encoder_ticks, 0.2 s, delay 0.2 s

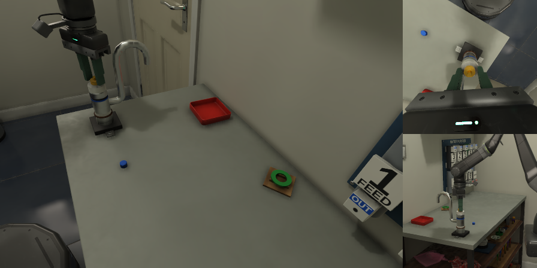R joints 3 36 89 0 56 163, 534 -89 161, 0 0 -100, -25 97 0, 35. Torso joints 452. Base. Camera 300 -671 481, 58 48 -66, 68 -73 7
2080,2454,3061,2047,2680,3901,35,452,0,0,2048

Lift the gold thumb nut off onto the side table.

2081,2452,3065,2046,2672,3630,0,452,0,0,2048
